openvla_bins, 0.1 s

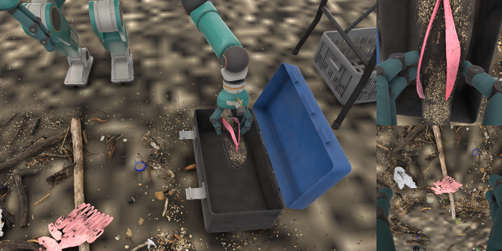R -391 -184 700, 0 66 75, 100 -7 6, 126, tips 0 -75 146, 12 74 147, -12 74 147. L 132 12 957, 3 80 60, -99 11 -9, 50, tips 0 36 145, 12 -33 146, -12 -30 146. Camera 908, 0 -66 -75

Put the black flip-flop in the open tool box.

128 128 128 128 128 128 255 128 128 128 128 128 128 128 128 128 128 129 128 128 128 128 72 128 128 128 128 128 128 128 128 128
